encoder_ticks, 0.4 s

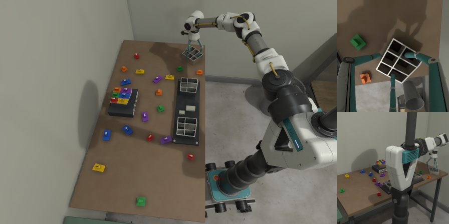R joints 62 94 -94 56 111 -65 99, 196 -889 922, 0 1 -100, -79 -61 0, 82, tips 0 -48 199, 41 23 199, -41 24 199. Torso joints 473. Base. Camera 503 196 1946, -6 -50 -86, -99 12 0
2755,3121,976,2684,3311,1308,3178,82,0,-48,199,41,23,199,-41,24,199,473,0,0,2048

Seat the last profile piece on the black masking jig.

2736,3098,956,2662,3337,1339,3167,82,0,-48,199,41,23,199,-41,24,199,473,0,0,2048
